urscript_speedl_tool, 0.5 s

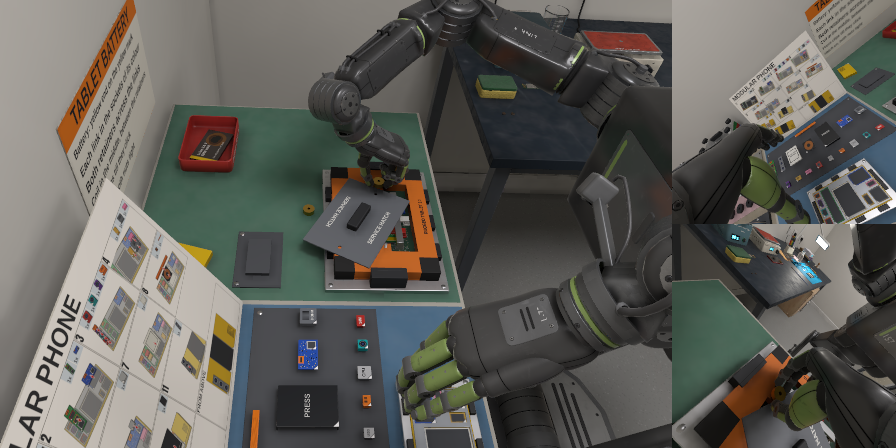R 126 667 751, 0 100 0, 96 0 26, 17, tips 15 29 124, 24 62 125, 6 59 126, -10 40 66, -21 39 59. L 158 462 243, 0 100 0, 100 0 3, 96, tips 15 12 123, 21 -106 124, 4 -106 125, -13 -107 122, -28 -104 102. Base. Camera 710, 5 73 69, 100 -7 0

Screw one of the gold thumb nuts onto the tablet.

speedl(in_tool([-0.001, -0.003, 0.001, 0.01, 0.00, 2.20]), a=5) # right
rq_move(255) # right
set_thumb([0.003, 0.033, -0.013]) # right
set_index([-0.004, -0.016, -0.006]) # right
set_middle([-0.001, -0.016, -0.010]) # right
set_ring([0.000, 0.001, -0.011]) # right
set_little([0.001, 0.002, -0.010]) # right
speedl(in_tool([0.000, 0.000, 0.000, 0.00, 0.00, 0.00]), a=5) # left
rq_move(0) # left
set_thumb([0.000, 0.000, 0.000]) # left
set_index([0.000, 0.000, 0.000]) # left
set_middle([0.000, 0.000, 0.000]) # left
set_ring([0.000, 0.000, 0.000]) # left
set_little([0.000, 0.000, 0.000]) # left
set_base([0.000, 0.000, 0.000])
